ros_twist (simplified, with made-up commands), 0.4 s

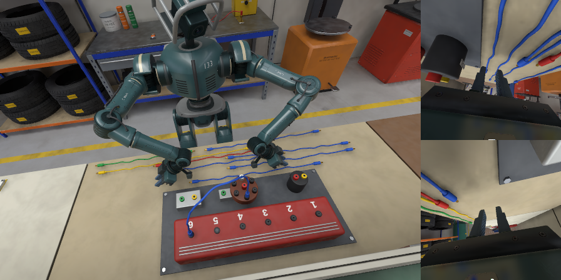R 416 -244 66, 1 -70 -71, 100 1 0, 23. L 417 349 67, 2 70 -71, -100 1 -1, 23. Base. Camera 867 -4 832, -65 3 -76, 14 99 -8

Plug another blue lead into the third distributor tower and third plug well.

right_twist: {linear: {x: 0.001, y: 0.000, z: -0.001}, angular: {x: 0.00, y: 0.00, z: 0.00}}
right_gripper: {position: 0.023}
left_twist: {linear: {x: 0.000, y: 0.000, z: 0.000}, angular: {x: 0.00, y: 0.00, z: 0.00}}
left_gripper: {position: 0.023}
cmd_vel: {linear: {x: -0.002, y: 0.133}, angular: {z: -0.008}}
